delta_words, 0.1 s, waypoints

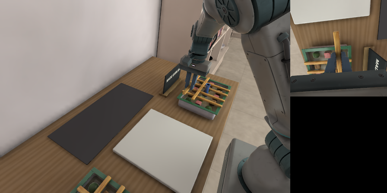R 207 393 587, 0 100 0, -83 0 56, 12. Base. Camera 537, 3 62 79, 100 -4 0

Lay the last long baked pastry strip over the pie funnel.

R right 74 down 12 away 17 ccw 3 close 3 B500500500
